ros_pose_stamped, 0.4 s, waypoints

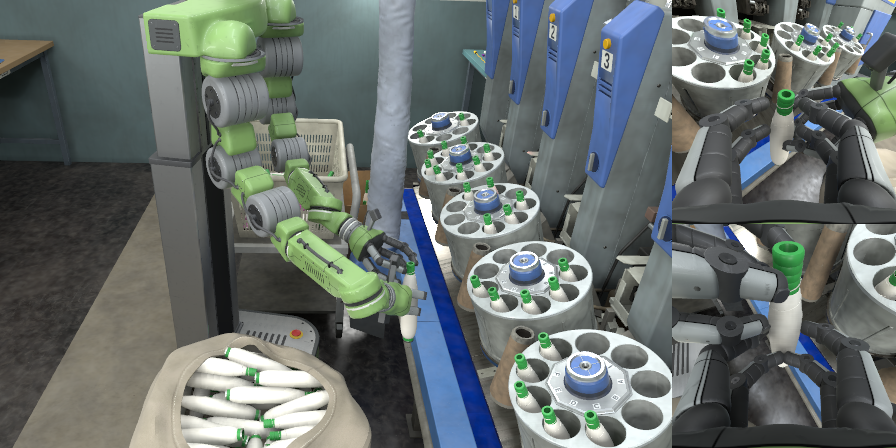R 497 -307 791, 35 75 -57, 93 -32 15, 32, tips 18 -23 146, 18 25 146, -18 5 140, -18 -7 141. L 485 -276 849, 82 -51 -26, -50 -86 8, 31, tips 18 23 147, 18 -24 147, -18 -24 147, -18 24 147. Base. Camera 464 -1323 1566, -12 86 -50, 99 15 3
right_pose: {position: {x: 0.4972, y: -0.3075, z: 0.7915}, orientation: {x: -0.701, y: -0.541, z: -0.413, w: 0.213}}
right_gripper: {position: 0.0317}
right_thumb: {thumb_x: 0.0181, thumb_y: -0.0229, thumb_z: 0.1463}
right_index: {index_x: 0.0184, index_y: 0.0248, index_z: 0.1464}
right_middle: {middle_x: -0.0184, middle_y: 0.0052, middle_z: 0.1403}
right_ring: {ring_x: -0.0184, ring_y: -0.0066, ring_z: 0.1412}
left_pose: {position: {x: 0.4853, y: -0.2764, z: 0.8492}, orientation: {x: 0.771, y: -0.182, z: 0.579, w: 0.191}}
left_gripper: {position: 0.0312}
left_thumb: {thumb_x: 0.0185, thumb_y: 0.0232, thumb_z: 0.1469}
left_index: {index_x: 0.0184, index_y: -0.0240, index_z: 0.1466}
left_middle: {middle_x: -0.0184, middle_y: -0.0239, middle_z: 0.1467}
left_ring: {ring_x: -0.0184, ring_y: 0.0237, ring_z: 0.1467}
base: {forward: 0.0000, left: 0.0000, turn_left: 0.000}

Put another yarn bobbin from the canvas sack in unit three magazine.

right_pose: {position: {x: 0.4977, y: -0.3078, z: 0.7910}, orientation: {x: -0.701, y: -0.541, z: -0.413, w: 0.214}}
right_gripper: {position: 0.0178}
right_thumb: {thumb_x: 0.0184, thumb_y: -0.0050, thumb_z: 0.1398}
right_index: {index_x: 0.0184, index_y: -0.0013, index_z: 0.1370}
right_middle: {middle_x: -0.0184, middle_y: 0.0001, middle_z: 0.1383}
right_ring: {ring_x: -0.0184, ring_y: 0.0010, ring_z: 0.1373}
left_pose: {position: {x: 0.4938, y: -0.2822, z: 0.8479}, orientation: {x: 0.772, y: -0.203, z: 0.577, w: 0.172}}
left_gripper: {position: 0.0000}
left_thumb: {thumb_x: 0.0185, thumb_y: 0.0058, thumb_z: 0.1418}
left_index: {index_x: 0.0184, index_y: -0.0026, index_z: 0.1395}
left_middle: {middle_x: -0.0184, middle_y: -0.0026, middle_z: 0.1398}
left_ring: {ring_x: -0.0184, ring_y: 0.0022, ring_z: 0.1399}
base: {forward: 0.0000, left: 0.0001, turn_left: 0.001}
